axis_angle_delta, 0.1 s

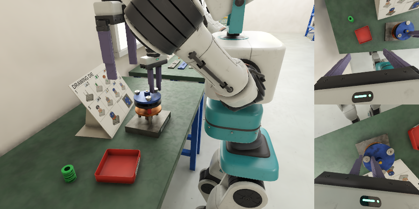R 387 -99 1020, 0 0 -100, 50 86 0, 33. L 367 238 1236, 0 0 -100, 0 -100 0, 128. Base. Camera 112 724 1394, 28 -84 -47, -96 -29 -5

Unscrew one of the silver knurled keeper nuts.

right position: 0.0 0.0 0.1; rotation: 0.00 0.00 -1.00 29.0
left position: 0.0 0.0 0.0
base: 0.0 0.0 0.0
